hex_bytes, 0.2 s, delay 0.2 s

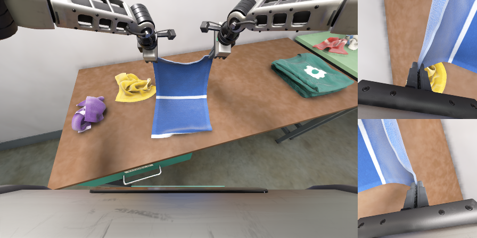R 150 308 539, -14 84 52, 1 -53 85, 3. L -108 320 529, 0 85 53, 0 53 -85, 3. Base. Head 0 58. Camera 1338, 0 85 53, 100 0 0

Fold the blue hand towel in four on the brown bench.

7FE805801800800800FE9800800800800800800FFF797800800800800
